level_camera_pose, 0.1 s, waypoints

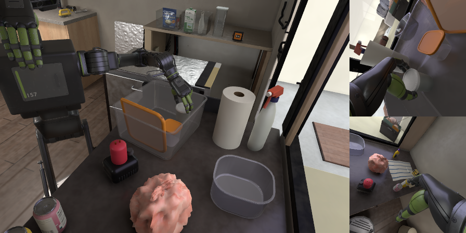R -337 232 549, 0 100 0, 44 0 -90, 96, tips 15 -12 123, 21 106 124, 4 106 125, -13 107 122, -28 104 102. L 80 567 865, 25 96 10, -58 7 81, 70, tips 14 -4 125, 23 -91 126, 6 -88 125, -10 -43 56, -22 -42 51. Camera 676, 4 59 81, 100 -7 0
R416558387500600500544500410096t500500500i500500500m500500500r500500500l500500500 L520642466525596510442507581070t500500500i500500500m500500500r500500500l500500500

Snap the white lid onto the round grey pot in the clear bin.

L520642466526596508442508581055t500498500i500501500m500502500l501501501
